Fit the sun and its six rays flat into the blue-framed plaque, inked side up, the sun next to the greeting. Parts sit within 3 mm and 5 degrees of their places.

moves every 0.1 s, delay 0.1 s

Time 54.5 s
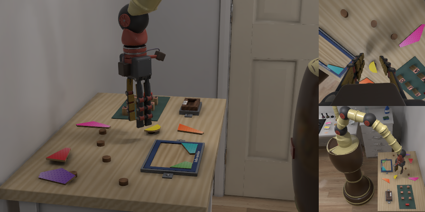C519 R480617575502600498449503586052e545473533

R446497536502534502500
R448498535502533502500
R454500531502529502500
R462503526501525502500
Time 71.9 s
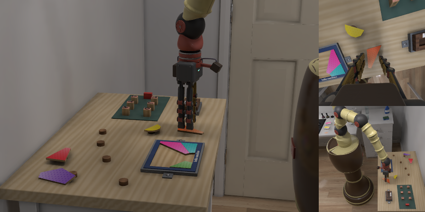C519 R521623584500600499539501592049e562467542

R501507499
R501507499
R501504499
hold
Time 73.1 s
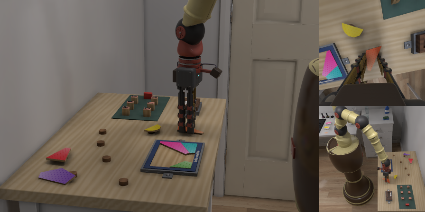C519 R521627584500600500538500592036e561470543

hold
R501495499
R501490499
R500481498
R500476496
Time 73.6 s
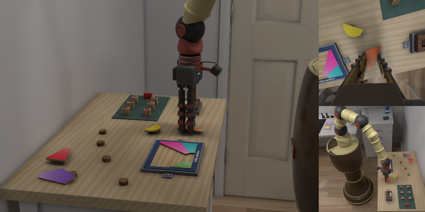C519 R521625584500600500538500592036e562469543

R496478489
R493486478
R487493463501501499500e491495478
R482497450501501498500e486497471
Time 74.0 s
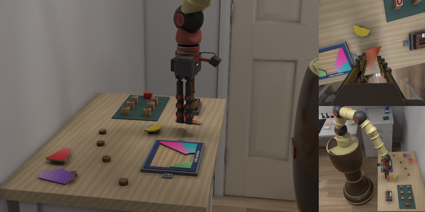C519 R519618580500600500539500592036e563462538

R479499440501501498500e483497467
R478498439501501499500e482497467
R481500444501502499500e483500470
R484503454e484504476
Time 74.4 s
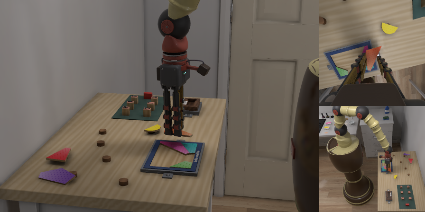C519 R510617556503600503540496592036e557460524

R489507469e487508486
R495510482499500500500
R499509493
R500505499
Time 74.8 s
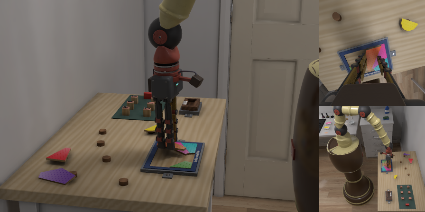C519 R505620542504600504541495591036e552462517

hold
R501499500
hold
hold
hold
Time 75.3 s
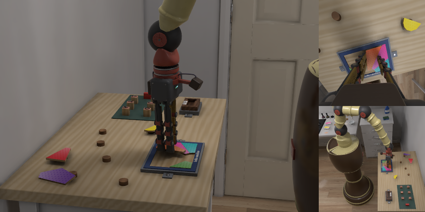C519 R505622541504600503541496591036e551463517

hold
R501499501
hold
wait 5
R501499499500501500500
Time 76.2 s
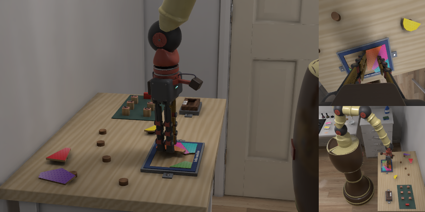C519 R505622542504600503541496591036e551463517

R502500499
R502502499501501499500
R502504500501501499500
R501503500
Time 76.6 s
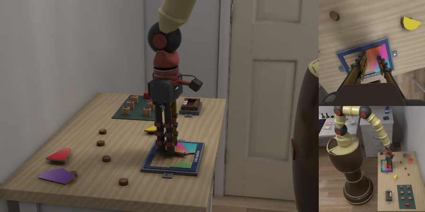C519 R505623542505600504542494590036e551464517

R500502500
hold
R500498501
R500498502
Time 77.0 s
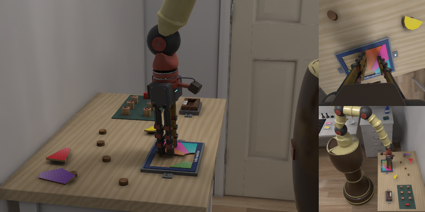C519 R505625542505600504543494590036e550465517

R500498503
hold
hold
hold
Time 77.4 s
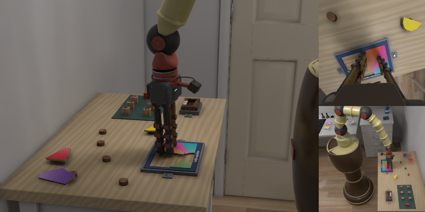C519 R505625543505600504543494590036e550465518

R501499499500500500506
hold
hold
hold
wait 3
